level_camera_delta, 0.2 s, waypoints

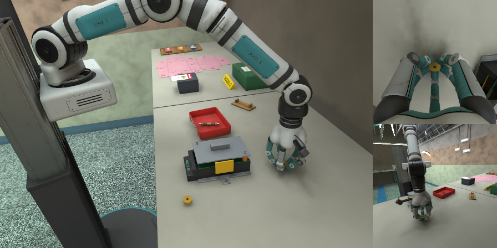R 265 532 582, 0 100 0, -61 0 80, 21, tips 0 -19 146, 17 -6 146, 11 15 146, -11 14 146, -18 -6 146. Base. Camera 555, -5 52 85, 100 9 0

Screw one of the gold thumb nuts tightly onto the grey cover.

R500474500500500500485t500507497i491503495m493491494r506492495l510504495 B500500500
